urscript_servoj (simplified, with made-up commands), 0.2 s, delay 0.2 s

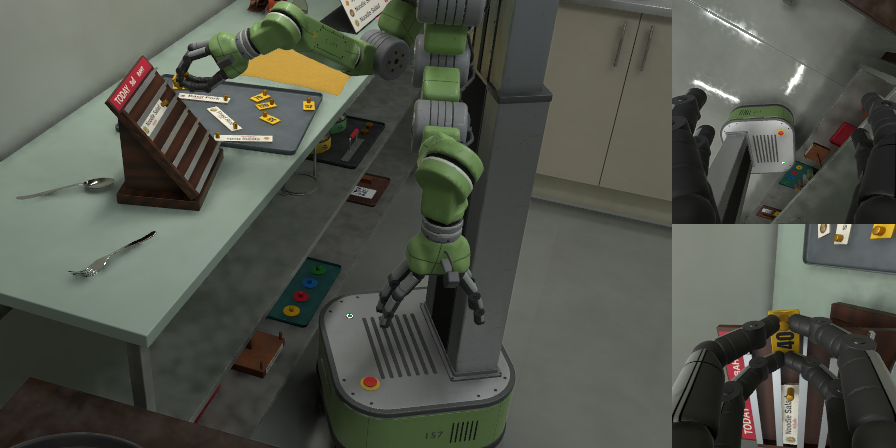R joints -30 -33 59 96 110 95 11, 533 -123 187, 80 -29 -53, -51 14 -85, 5, tips 18 -10 146, 18 11 146, -18 6 145, -18 -5 146. L joints 75 -21 81 53 121 147 -139, 186 583 90, 0 0 -100, 100 -8 0, 126, tips 18 74 147, 18 -74 147, -18 -74 147, -18 74 147. Torso joints 652. Base. Camera 549 1551 927, -17 -81 -56, -98 18 4
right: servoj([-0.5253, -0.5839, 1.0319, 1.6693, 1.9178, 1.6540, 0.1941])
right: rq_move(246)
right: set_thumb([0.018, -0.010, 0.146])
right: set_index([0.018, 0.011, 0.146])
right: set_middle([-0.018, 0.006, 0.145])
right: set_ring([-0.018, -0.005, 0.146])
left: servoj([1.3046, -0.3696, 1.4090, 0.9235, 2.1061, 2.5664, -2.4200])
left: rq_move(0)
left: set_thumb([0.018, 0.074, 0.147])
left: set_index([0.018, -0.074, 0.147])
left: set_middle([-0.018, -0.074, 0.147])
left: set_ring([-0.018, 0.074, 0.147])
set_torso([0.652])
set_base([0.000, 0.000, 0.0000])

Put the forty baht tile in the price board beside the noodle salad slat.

right: servoj([-0.5232, -0.5761, 1.0207, 1.6640, 1.9140, 1.6426, 0.2120])
right: rq_move(255)
right: set_thumb([0.018, 0.001, 0.141])
right: set_index([0.018, -0.007, 0.138])
right: set_middle([-0.018, -0.010, 0.137])
right: set_ring([-0.018, 0.010, 0.138])
